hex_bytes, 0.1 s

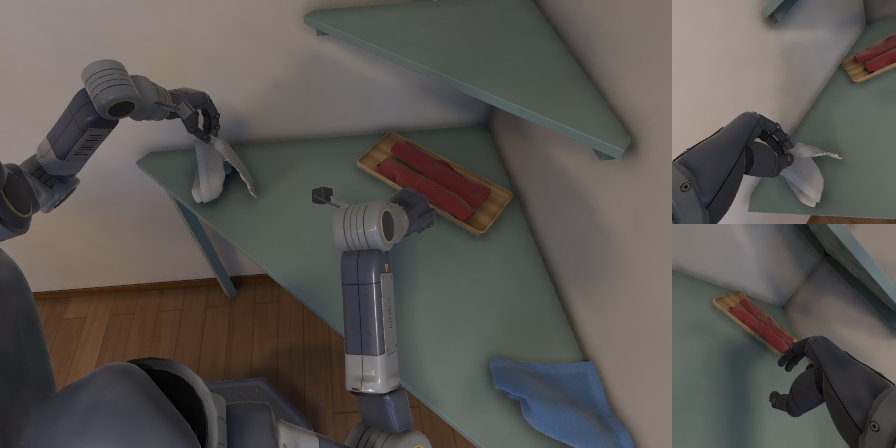R 92 633 447, 10 99 14, 59 -17 79, 40, tips 15 19 124, 24 74 125, 6 74 125, -10 40 66, -22 39 60. L -294 569 651, 4 100 8, -40 9 -91, 0, tips 16 -42 124, 23 -58 124, 5 -53 126, -10 -43 56, -22 -42 51. Base. Camera 776, -4 81 59, 100 5 0

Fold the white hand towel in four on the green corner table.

80080080080080080095680080080080080080080080080080080080080080080084E7D7757823811866FFF800800800800800800800800800800800800800800800800800800
